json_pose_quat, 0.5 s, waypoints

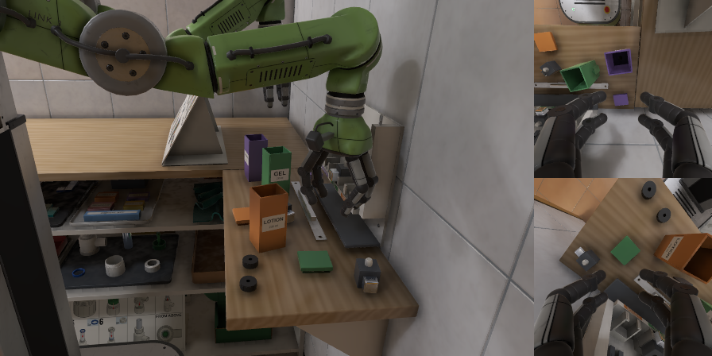R 535 -139 122, 0 1 -100, -70 72 0, 46, tips 18 -31 147, 18 31 147, -18 31 147, -18 -31 147. L 488 254 214, 10 0 -99, 1 100 0, 46, tips 18 31 147, 18 -31 147, -18 -31 147, -18 31 147. Base. Camera 344 -684 404, 12 91 -40, 99 -12 2
{"right": {"position": [0.535, -0.139, 0.122], "rotation": [0.000, -0.375, 0.927, 0.003], "gripper": 0.046, "thumb": [0.018, -0.031, 0.147], "index": [0.018, 0.031, 0.147], "middle": [-0.018, 0.031, 0.147], "ring": [-0.018, -0.031, 0.147]}, "left": {"position": [0.488, 0.254, 0.214], "rotation": [0.053, 0.006, 0.999, 0.000], "gripper": 0.046, "thumb": [0.018, 0.031, 0.147], "index": [0.018, -0.031, 0.147], "middle": [-0.018, -0.031, 0.147], "ring": [-0.018, 0.031, 0.147]}, "base": [0.000, 0.000, 0.000]}

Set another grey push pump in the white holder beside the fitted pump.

{"right": {"position": [0.571, -0.255, 0.078], "rotation": [-0.018, -0.637, 0.771, -0.016], "ring": [-0.018, -0.032, 0.147]}, "left": {"position": [0.488, 0.253, 0.214], "rotation": [0.053, 0.006, 0.999, 0.001], "gripper": 0.047}}
